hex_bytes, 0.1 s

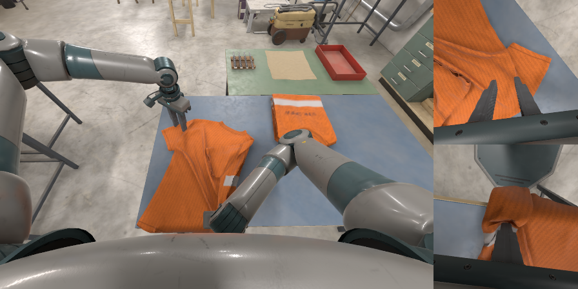R 25 680 107, 0 98 21, -100 0 -1, 0. L -161 567 459, 0 100 -1, -83 0 56, 37. Base. Head 0 57. Camera 1504, 0 84 54, 100 0 0

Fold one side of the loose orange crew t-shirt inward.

800800800800800800FF67928278018028038D2B6A800800800800800
